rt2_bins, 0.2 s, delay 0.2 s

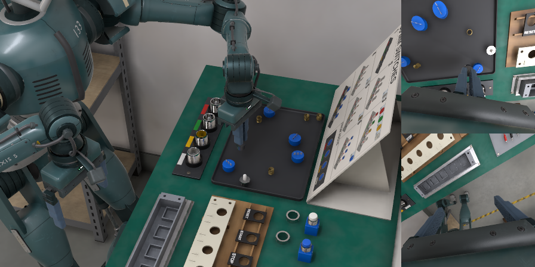R 379 -243 240, 0 0 -100, 0 -100 0, 110. L 462 196 92, 1 1 -100, -6 -100 -1, 7. Base. Camera 1076 -783 1195, -44 58 -68, 82 57 -4

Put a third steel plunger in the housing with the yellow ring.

0 128 128 128 128 128 128 0 97 129 128 128 128 128 237 128 128 128
